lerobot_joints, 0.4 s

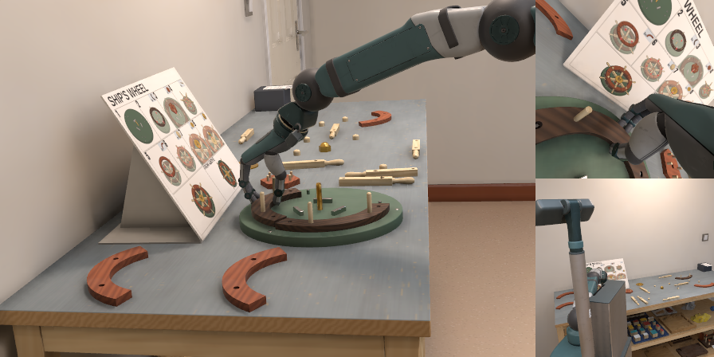R joints 78 70 41 30 -10, 239 -771 36, -10 -5 -99, 35 -94 1, 28, tips 15 24 124, 24 67 125, 6 67 125. Torso joints 597. Base. Camera 1129 210 417, -65 -71 -25, -72 69 -7
{"j1.pos": 77.6, "j2.pos": 70.4, "j3.pos": 41.3, "j4.pos": 30.4, "j5.pos": -10.1, "grip.pos": 29, "thumb_x.pos": 15.0, "thumb_y.pos": 24.2, "thumb_z.pos": 124.3, "index_x.pos": 23.6, "index_y.pos": 67.1, "index_z.pos": 125.3, "middle_x.pos": 6.4, "middle_y.pos": 67.2, "middle_z.pos": 125.1, "t1.pos": 597.3, "forward.pos": 0.0, "left.pos": 0.0, "turn_left.pos": 0.0}

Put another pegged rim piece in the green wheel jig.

{"j1.pos": 77.6, "j2.pos": 70.6, "j3.pos": 41.3, "j4.pos": 30.2, "j5.pos": -10.0, "grip.pos": 14, "thumb_x.pos": 15.7, "thumb_y.pos": 41.6, "thumb_z.pos": 119.3, "index_x.pos": 23.0, "index_y.pos": 58.7, "index_z.pos": 123.3, "middle_x.pos": 6.2, "middle_y.pos": 58.8, "middle_z.pos": 122.1, "t1.pos": 597.3, "forward.pos": -0.1, "left.pos": 0.0, "turn_left.pos": 0.0}
